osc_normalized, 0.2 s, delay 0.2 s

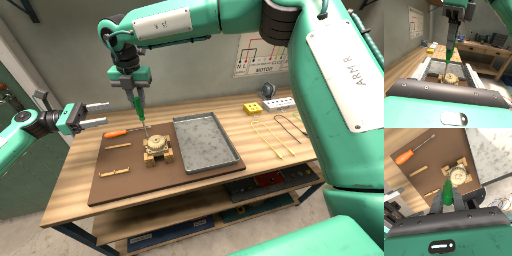R 612 39 280, 0 0 -100, -27 -96 0, 21. L 618 152 259, 0 -100 2, -100 0 0, 75. Base. Camera 136 -20 581, 71 -19 -68, -26 -97 0

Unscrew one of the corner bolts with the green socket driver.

[0.003, -0.008, -0.047, -0.005, 0.004, -0.008, 1.00, 0.000, 0.000, 0.000, 0.000, 0.000, 0.000, -0.37, 0.000, 0.000, 0.000]
